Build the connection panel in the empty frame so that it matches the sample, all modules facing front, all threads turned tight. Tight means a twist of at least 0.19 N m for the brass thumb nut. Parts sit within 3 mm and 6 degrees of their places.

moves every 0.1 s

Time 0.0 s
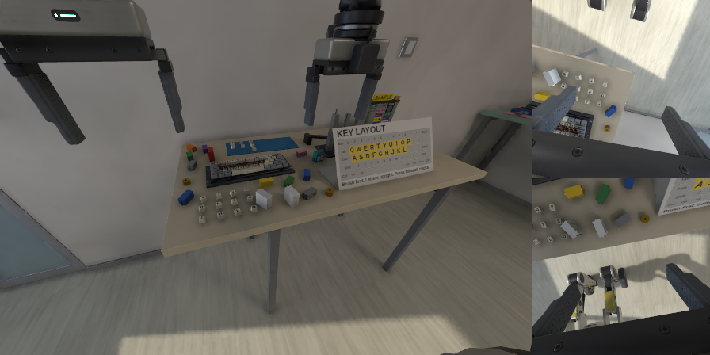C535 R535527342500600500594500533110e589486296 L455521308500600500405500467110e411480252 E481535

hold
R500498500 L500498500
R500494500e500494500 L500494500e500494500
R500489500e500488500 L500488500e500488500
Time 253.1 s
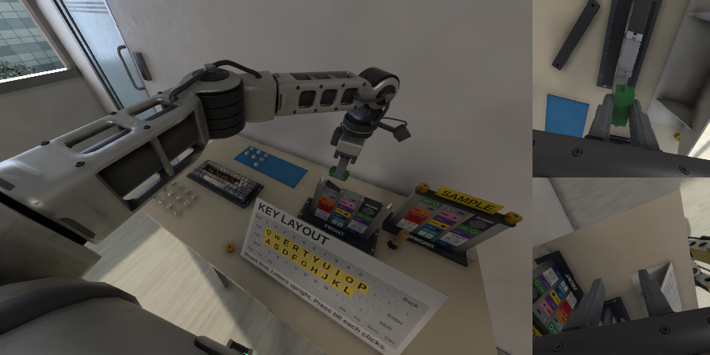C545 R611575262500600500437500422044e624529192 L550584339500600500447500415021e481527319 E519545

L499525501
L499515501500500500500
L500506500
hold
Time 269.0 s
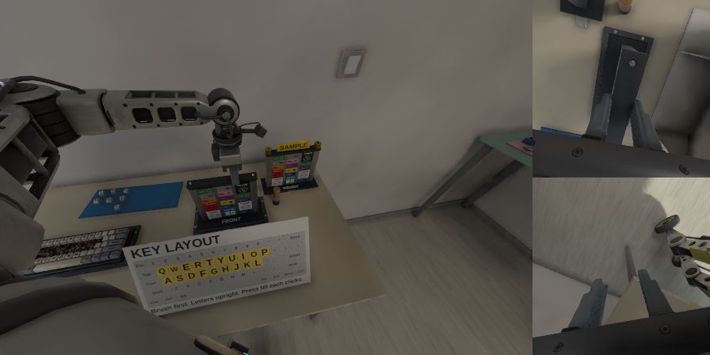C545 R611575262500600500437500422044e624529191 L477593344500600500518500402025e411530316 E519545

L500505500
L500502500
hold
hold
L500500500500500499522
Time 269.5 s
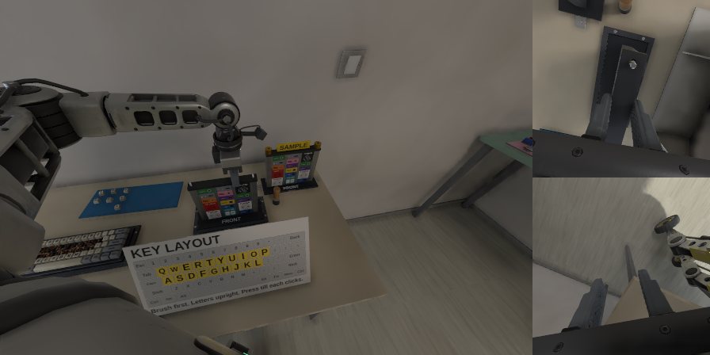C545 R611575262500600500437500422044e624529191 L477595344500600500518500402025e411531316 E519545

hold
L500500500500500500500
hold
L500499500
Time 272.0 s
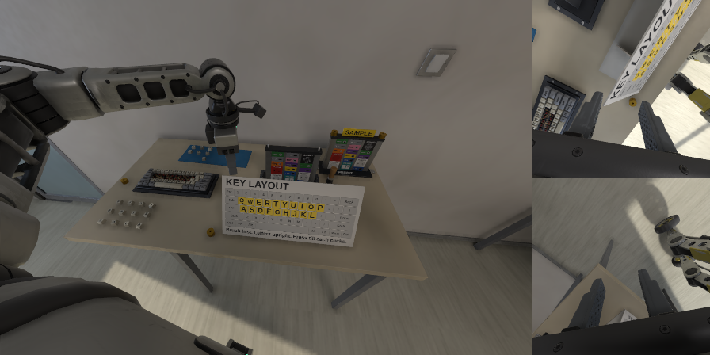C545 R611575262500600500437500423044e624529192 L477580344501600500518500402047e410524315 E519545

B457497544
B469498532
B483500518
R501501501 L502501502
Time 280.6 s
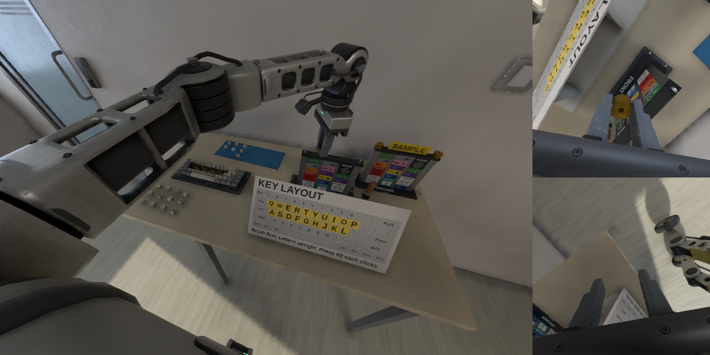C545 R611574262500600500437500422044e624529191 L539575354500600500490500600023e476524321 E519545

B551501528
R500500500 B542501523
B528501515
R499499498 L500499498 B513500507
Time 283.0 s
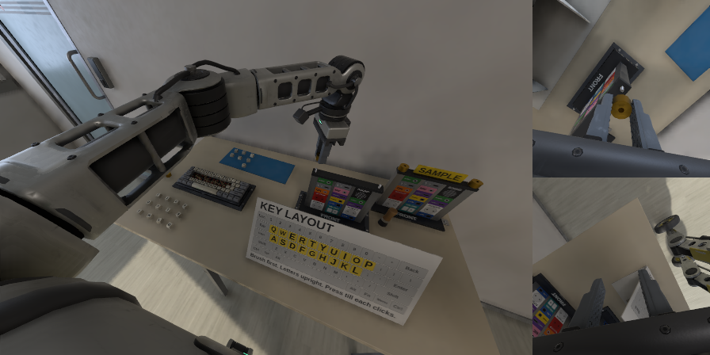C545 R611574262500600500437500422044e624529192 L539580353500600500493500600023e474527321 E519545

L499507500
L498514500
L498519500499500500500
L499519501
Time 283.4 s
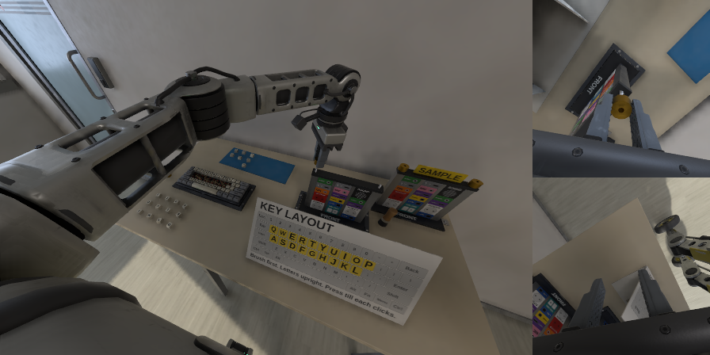C545 R611574262500600500437500422044e624529192 L538585353500600500493500600023e473529322 E519545

L500515500
L500511500
L500508500
L500507500
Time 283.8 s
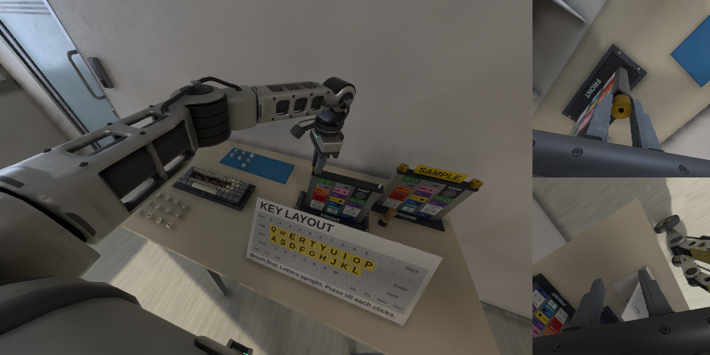C545 R611574262500600500437500422044e624529192 L538590353500600499493501600023e474532321 E519545

L500504500
hold
hold
L501502500500523500500
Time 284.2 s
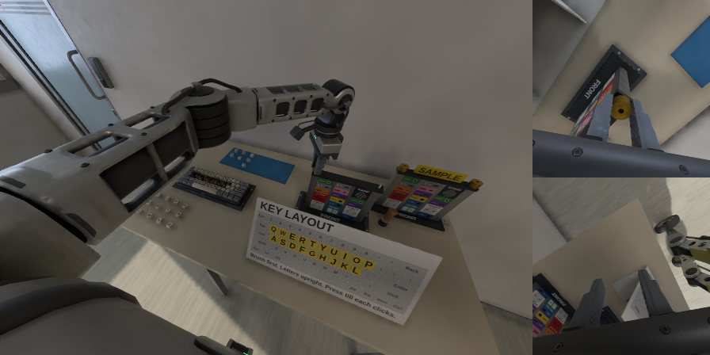C545 R611574262500600500437500422044e624529192 L538591353500600500493500600022e474533322 E519545

L501502500500547500500
L500502499500557500500
L500502499500557500500
L500502499499558500500
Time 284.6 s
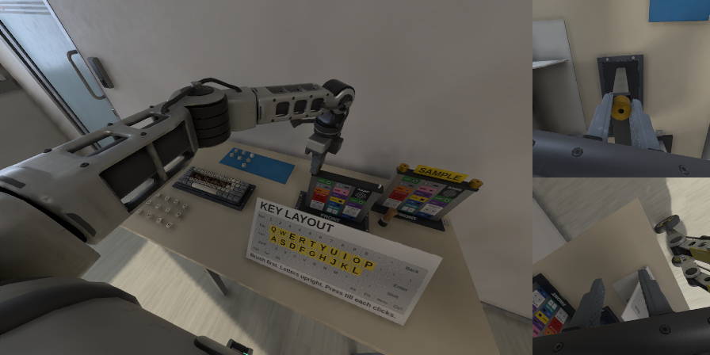C545 R611574262500600500437500422044e624529192 L538591353500600500571500571022e473532321 E519545

L500502499499558500500
L500502498500558500500
L499502498500558500500
L499502498499557500500
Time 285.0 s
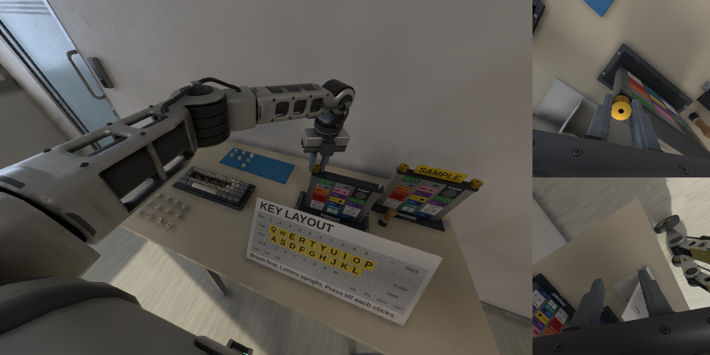C545 R611575262500600500437500422044e624529191 L538591353500600501600500494022e473532322 E519545

L499502498499557501500
L499502498500558501500
L498502498500558501500
L498502499499558501500
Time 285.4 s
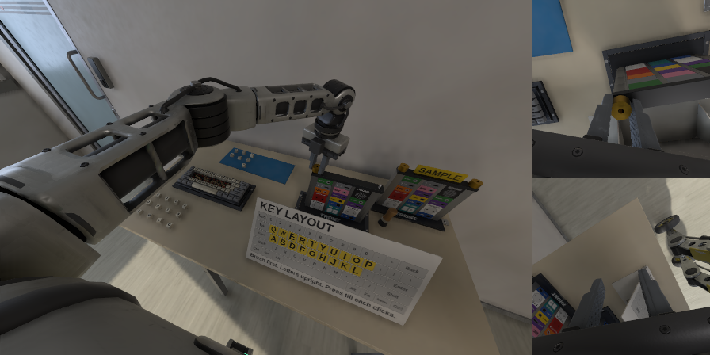C545 R611574262500600500437500422044e624529192 L539591353500600501562500422022e473532322 E519545

L498502499499558501500
L498502499500557501500
L497502500500557501500
L497502500500558501500
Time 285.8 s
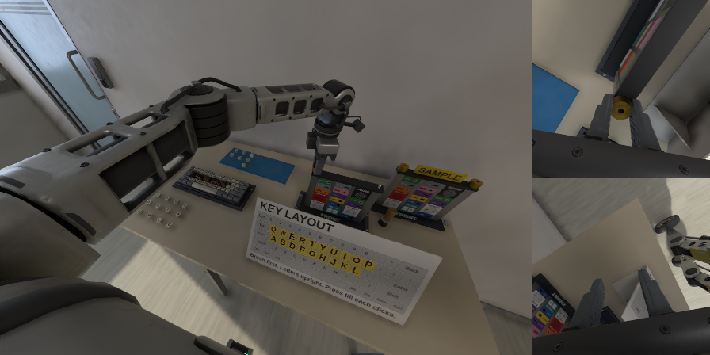C545 R611574262500600500437500422044e624529192 L539591353501600500483500401022e473532322 E519545

L497502500500558501500
L498502501500557501500
L498502501501557501500
L498502501501558500500
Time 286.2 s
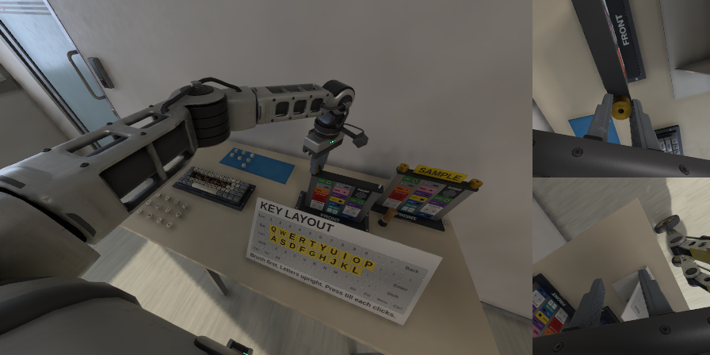C545 R611574262500600500437500422044e624529192 L539591353501600500415501447022e473532322 E519545

L498502501501558500500
L499502501501557500500
L499502501501557500500
L499502501500558500500
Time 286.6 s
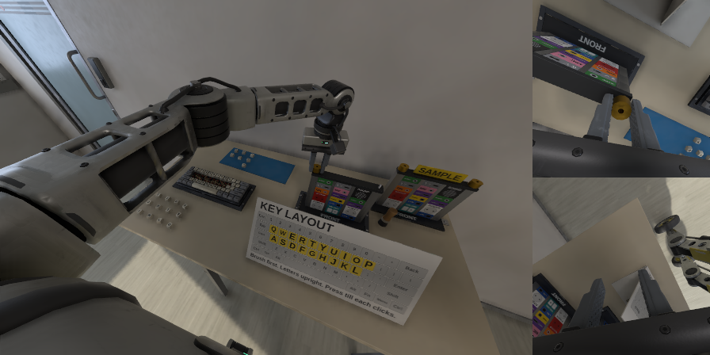C545 R611574262500600500437500422044e624529192 L538591353501600500404501528022e473532322 E519545

L500502501500554500500
L500502501501534500500
L500502501500513500500
L500502501500503500500
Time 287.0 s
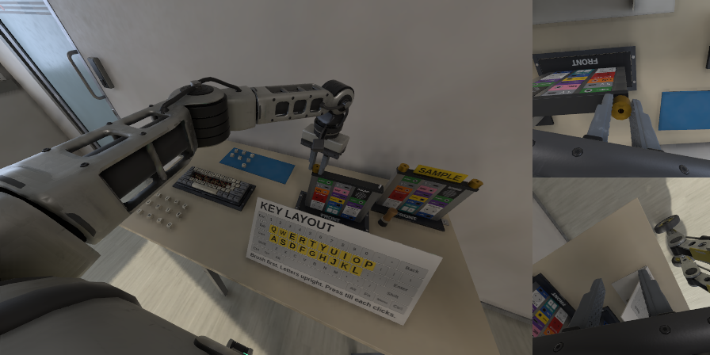C545 R611574262500600500437500422044e624529192 L538591353500600500423501564022e473532322 E519545

hold
L500502501500496500510
L500502501500476500500
L500501501500455500500
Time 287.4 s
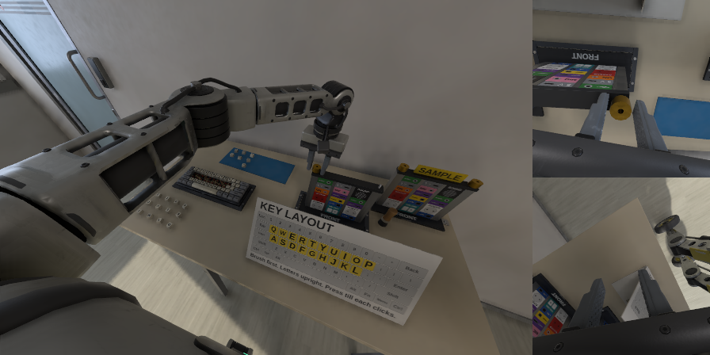C545 R611574262500600500437500422044e624529191 L538592353500600500410501544032e473532321 E519545

L500500500500445500500
L500499500500444500500
L500500500500443500500
L500500500500443500500
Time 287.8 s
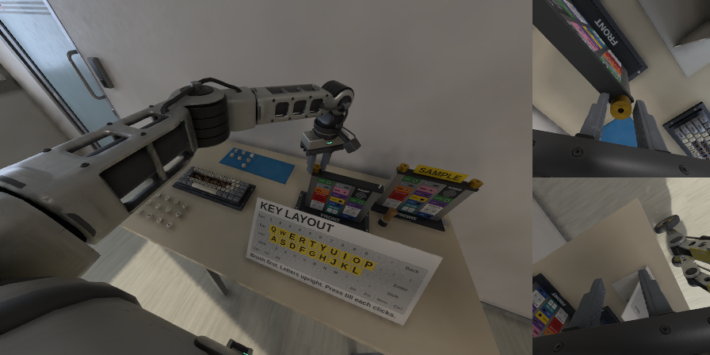C545 R611574262500600500437500422044e624529192 L538592353500600500404500473032e473532322 E519545

L500499500500443500500
L500499500500443500500
L500500500500443500500
L500500500500443500500
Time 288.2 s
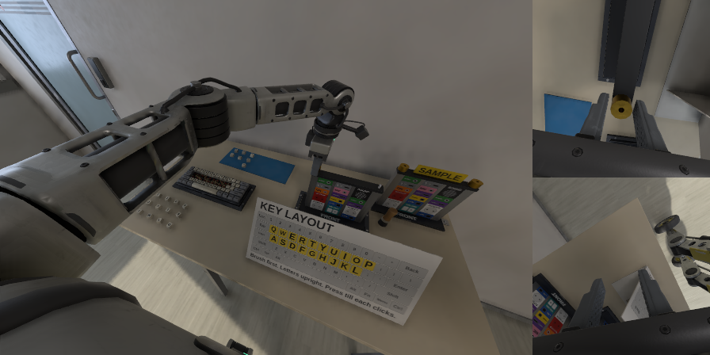C545 R611574262500600500437500422044e624529192 L538592353500600500466500406032e473532322 E519545

L500500500500443500500
L500500500500442500500
L500500500500442500500
L500500499500443500500
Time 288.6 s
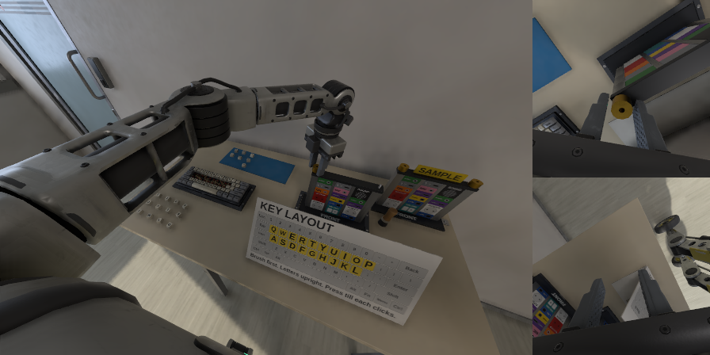C545 R611574262500600500437500422044e624529192 L538591353500600500548500413032e473532322 E519545

L500499499500443500500
L499499500500443500500
L500500501500443500500
L500500500500443500500
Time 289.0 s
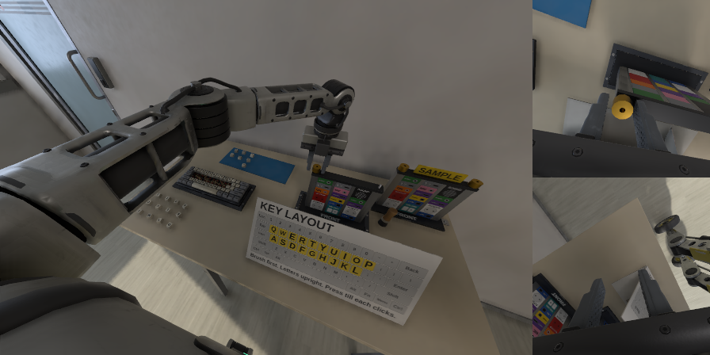C545 R611574262500600500437500422044e624529192 L538591353500600500598500478032e473532322 E519545

L500500499500443500500
L500500500500443500500
L500500500500443500500
L500500500500443500500
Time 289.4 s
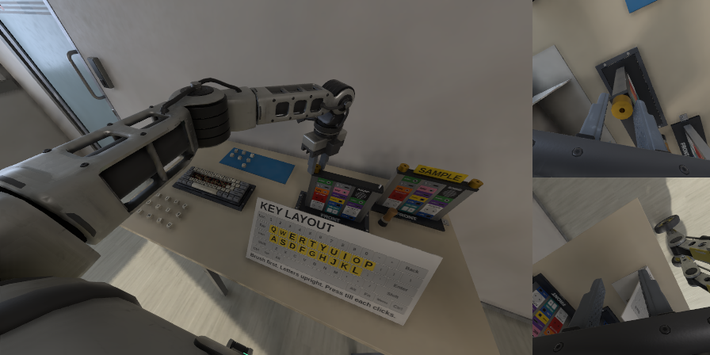C545 R611574262500600500437500422044e624529192 L538591353500600500581500558032e473532322 E519545

L500499500500443500500
L500500500500442500500
L500500500500442500500
L500500500500447500500
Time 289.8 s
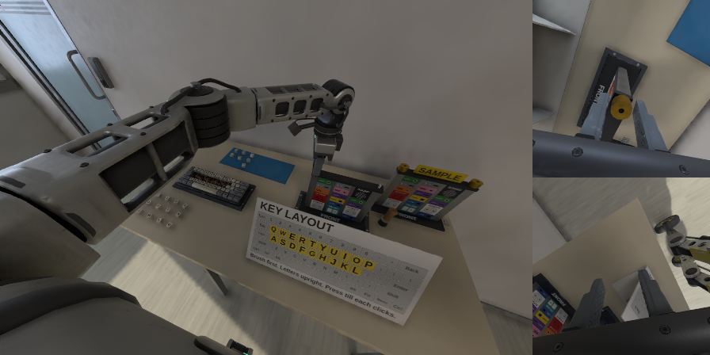C545 R611574262500600500437500422044e624529192 L538591353500600500510500600032e473532322 E519545

L500499500500467500500
L500500500500488500500
hold
hold
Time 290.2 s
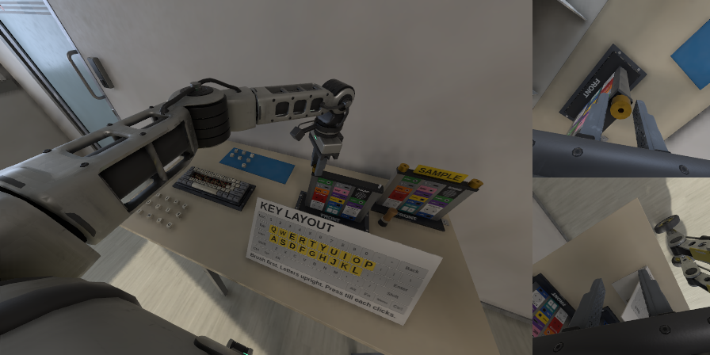C545 R611574262500600500437500422044e624529192 L538591353500600500490500600032e473532322 E519545

L500500500500523500468
L500500500500547500500
L500500500500557500500
L500500499499557500500
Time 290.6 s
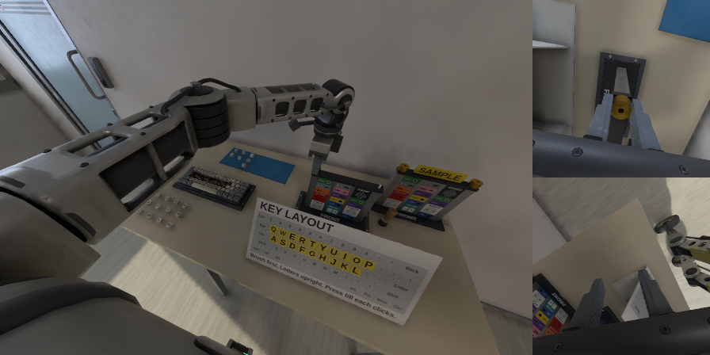C545 R611574262500600500437500422044e624529191 L538591353500600500553500585022e473532322 E519545

L500500499499557500500
L500500499500558500500
L500500499500558500500
L500500499500557500500
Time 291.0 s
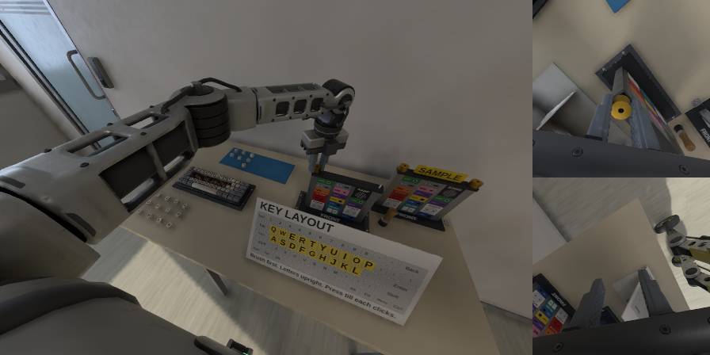C545 R611574262500600500437500422044e624529191 L538591353500600500599500517022e473532321 E519545

L499500499500557500500
L499500499500557501500
L499500499500557501500
L499500499500558500500
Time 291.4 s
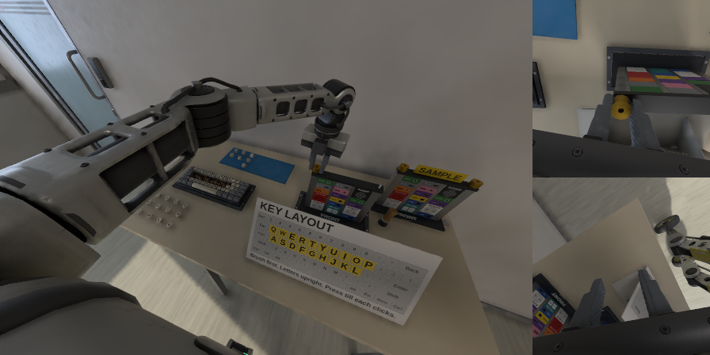C545 R611574262500600500437500422044e624529191 L539591353500600500578500437022e474532321 E519545

L498500499500558500500
L498500499500557501500
L498500499500557501500
L498500500500557500500
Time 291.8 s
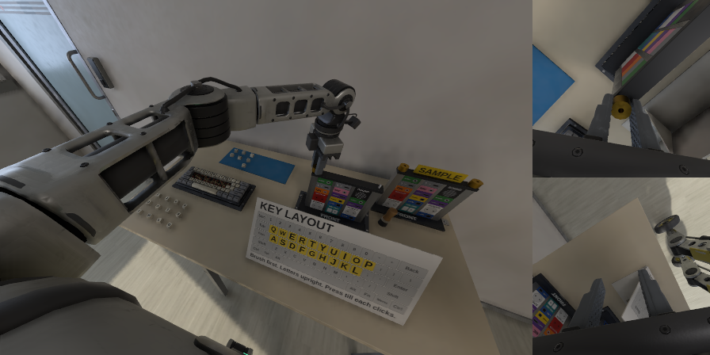C545 R611575262500600500437500422044e624529191 L539591353500600500515500401022e473532321 E519545

L498500500500557500500
L498500500500557501500
L498500500501558500500
L498500500500558500500
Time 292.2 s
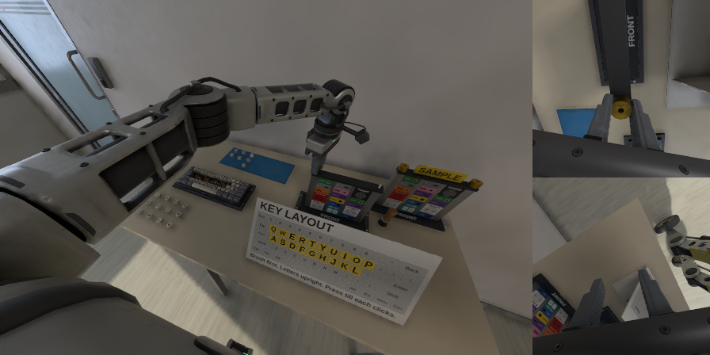C545 R611574262500600500437500422044e624529191 L539591353501600500428501431022e473532322 E519545

L498500501500557501500
L498500501501557500500
L499500501501557500500
L499500501500557500500
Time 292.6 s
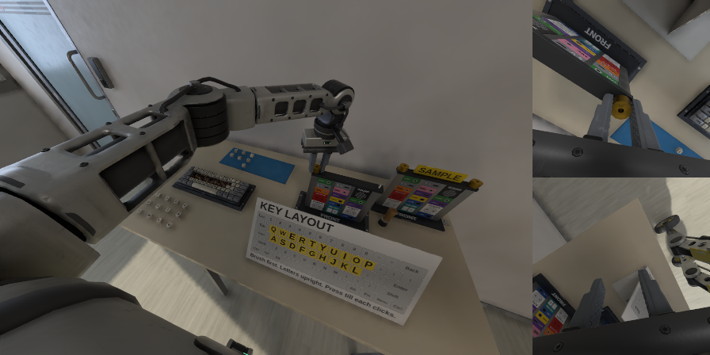C545 R611574262500600500437500422044e624529192 L538591353501600500400501498022e473532322 E519545

L499500501500557500500
L499500501501553500500
L500500501500534500500
hold
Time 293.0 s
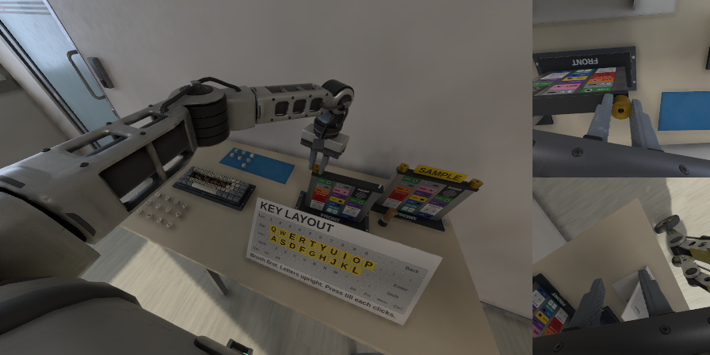C545 R611574262500600500437500422044e624529192 L538591353500600499424501564022e473532322 E519545

L500500501501502500500
hold
hold
L500500501500476500510
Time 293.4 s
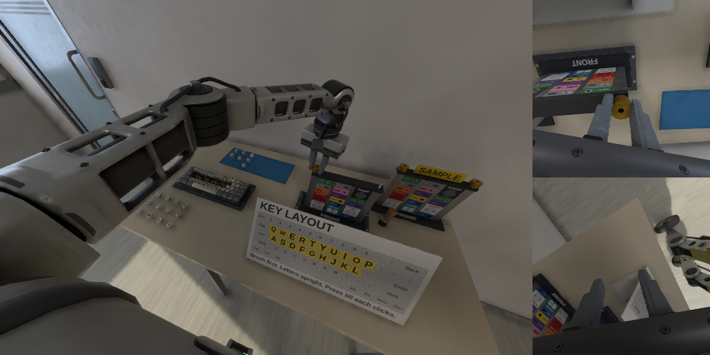C545 R611574262500600500437500422044e624529192 L538591353501600500422501562022e473532322 E519545

L500500501500453500500
L500500500500443500500
L500500499500443500500
L500500500500443500500
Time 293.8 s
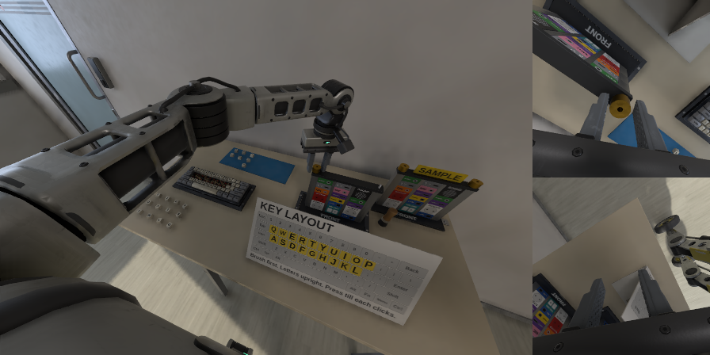C545 R611574262500600500437500422044e624529192 L538591353501600500401501484032e473532322 E519545

L500500500500443500500
L500500500500442500500
L500500500500442500500
L500500500500443500500
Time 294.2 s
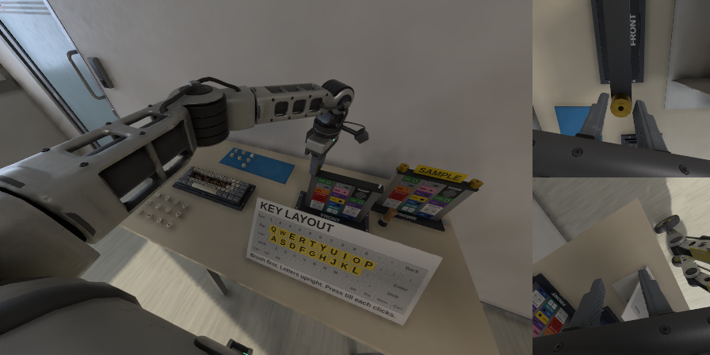C545 R611574262500600500437500422044e624529192 L538591353500600500447500415032e473532322 E519545

L500500500500443500500
L500500500500443500500
L500500500500443500500
L500500499500443500500
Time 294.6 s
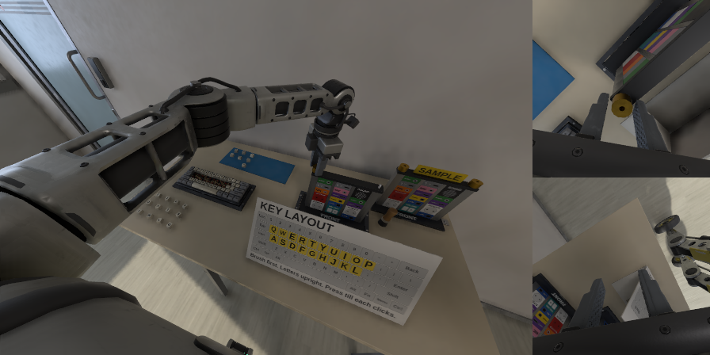C545 R611574262500600500437500422044e624529192 L538591353500600500528500404032e473532322 E519545

L500500499500443500500
L500500500500443500500
L500500501500442500500
L501500500500442500500
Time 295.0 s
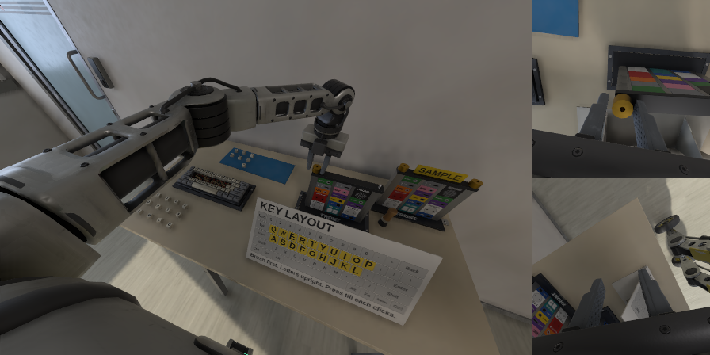C545 R611574262500600500437500422044e624529192 L538591353500600500591500458032e473532322 E519545

L500500500500443500500
L500500500500443500500
L500500500500443500500
L500500500500443500500
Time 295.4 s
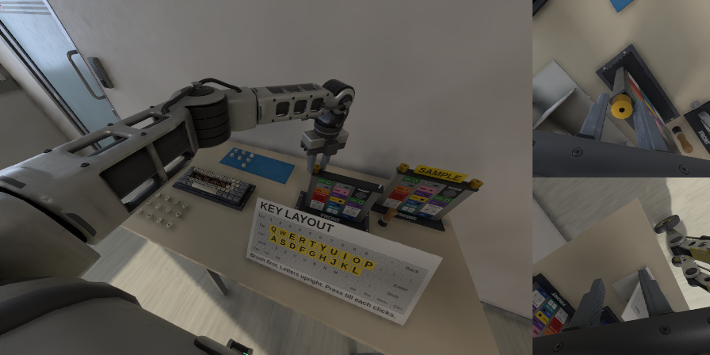C545 R611574262500600500437500422044e624529192 L538591353500600500595500530032e474532321 E519545

L500500500500443500500
L500499500500442500500
L500499500500442500500
L500500500500443500500
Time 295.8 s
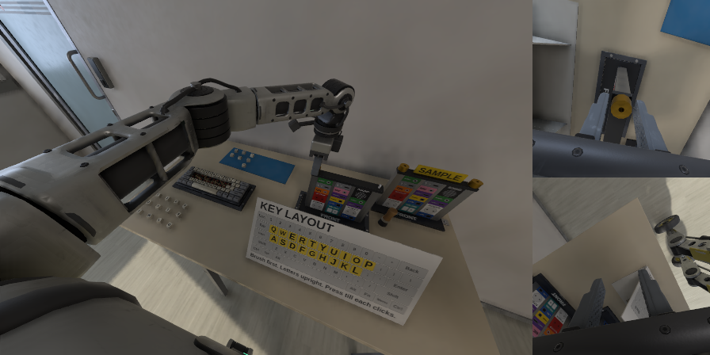C545 R611574262500600500437500422044e624529192 L538591353500600500540500592032e473532322 E519545

L500500500500447500500
L500500500500466500500
hold
hold
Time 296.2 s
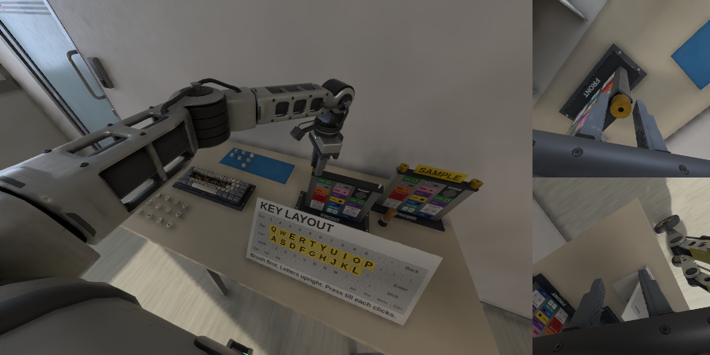C545 R611574262500600500437500422044e624529192 L538591353500600500490500599032e473533322 E519545

hold
L500500500500524500468
L500500500500547500500
L500500500500556500500
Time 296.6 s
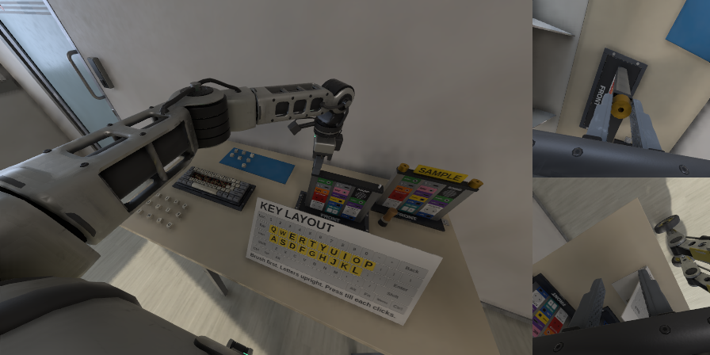C545 R611574262500600500437500422044e624529192 L538591353500600500533500594023e473533322 E519545

L500500500500557500500
L500500499500558500500
L500500499500557500500
L500500499500557500500
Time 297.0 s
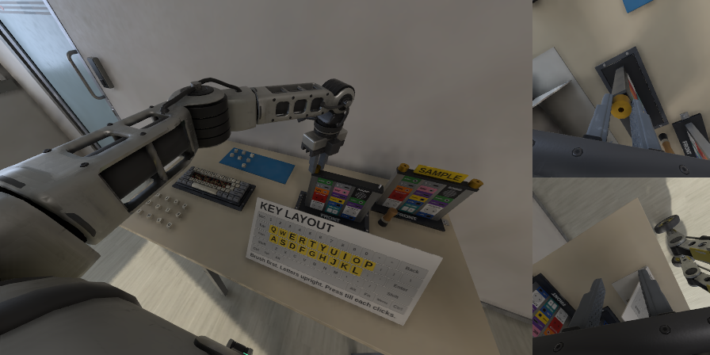C545 R611574262500600500437500422044e624529191 L538591353500600500593500538023e473532321 E519545

L499500499500558500500
L499500499500558500500
L499500499500557501500
L499500499500557501500
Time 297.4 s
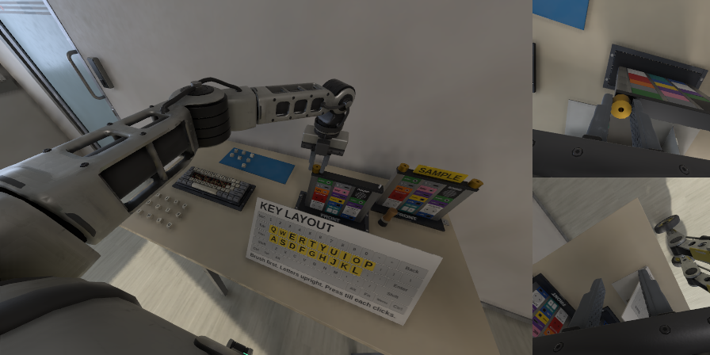C545 R611574262500600500437500422044e624529191 L538591353500600500589500455023e473532321 E519545

L499500499500557500500
L499500499500557500500
L499500500500557501500
L499500500500558501500
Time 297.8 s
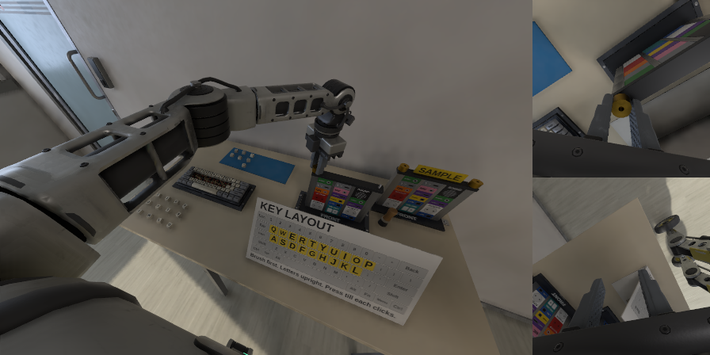C545 R611574262500600500437500422044e624529192 L538591353500600500526500403022e473532322 E519545

L499500500500558500500
L499500500500557500500
L499500500500557500500
L499500500500557500500
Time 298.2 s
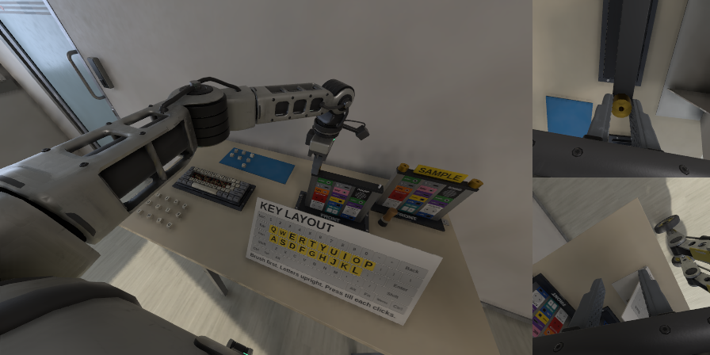C545 R611574262500600500437500422044e624529191 L538591353500600500444500417022e473532322 E519545

L499500500500557500500
L499500500500557500500
L499500500500558500500
L499500500500558500500
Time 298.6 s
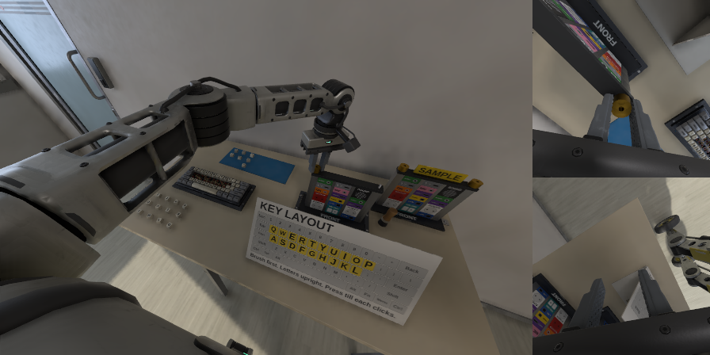C545 R611574262500600500437500422044e624529191 L538591353500600500401500487022e473532322 E519545

L499500500500557500500
L499500500500557500500
L499500500500553500500
L499500500500534500500
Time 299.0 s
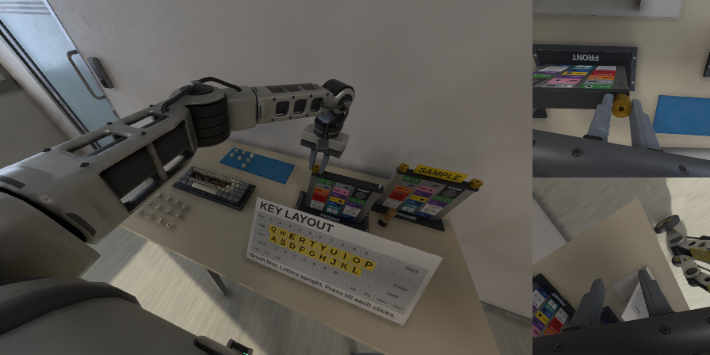C545 R611574262500600500437500422044e624529191 L538591353500600500421500561022e473532321 E519545

hold
L499500500500502500500
hold
L499500500500496500510
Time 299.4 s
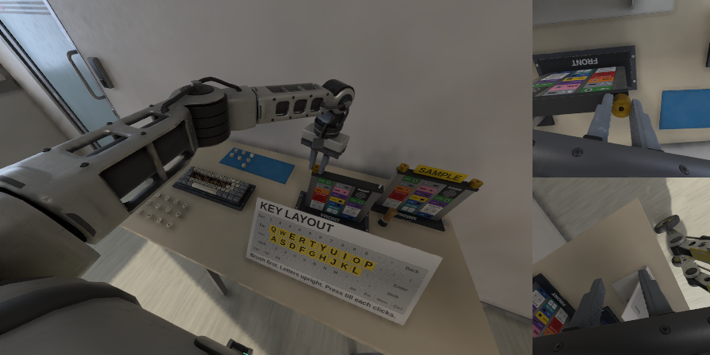C545 R611574262500600500437500422044e624529191 L538591353500600500424500565022e473532321 E519545

L499500500500476500500
L499500500500454500500
L500500500500444500500
L500500500500443500500
